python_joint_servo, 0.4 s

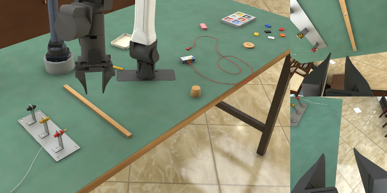R joints -48 -3 131 54 39 72, 322 -355 116, 56 53 -63, 79 -59 20, 75. L joints 30 -5 109 60 99 38, 308 156 120, 32 0 -95, -15 99 -5, 39. Camera 991 253 604, -80 4 -60, 4 100 1
right.servo_j([-0.841, -0.059, 2.291, 0.948, 0.687, 1.260])
right.gripper.move(0.075)
left.servo_j([0.527, -0.081, 1.898, 1.040, 1.731, 0.663])
left.gripper.move(0.039)

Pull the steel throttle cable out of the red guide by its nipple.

left.servo_j([0.843, 0.091, 1.758, 1.085, 2.024, 0.393])
left.gripper.move(0.028)
